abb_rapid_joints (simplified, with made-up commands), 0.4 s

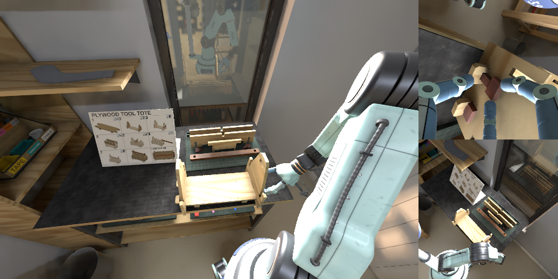R joints 55 29 127 36 57 -157, 234 -166 79, 10 61 -79, 28 74 61, 40, tips 0 -31 146, 21 16 145, -21 16 145. Torso joints 302. Base. Camera 45 181 696, 65 -25 -72, -37 -93 0
MoveAbsJ [54.7,28.7,127.0,36.3,57.0,-157.5], v10, fine, tool0;
g_MoveTo 39.7;
Set_thumb [0.0,-30.8,146.3];
Set_index [20.8,16.1,144.6];
Set_middle [-21.3,15.6,144.7];
Set_torso [302.2];
Set_base [0.0,0.0,0.0];

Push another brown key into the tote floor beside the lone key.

MoveAbsJ [55.5,27.5,126.4,35.0,58.8,-156.5], v40, fine, tool0;
g_MoveTo 44.6;
Set_thumb [0.0,-30.9,146.3];
Set_index [26.2,15.2,146.6];
Set_middle [-25.9,15.7,146.5];
Set_base [-0.1,-0.1,0.0];
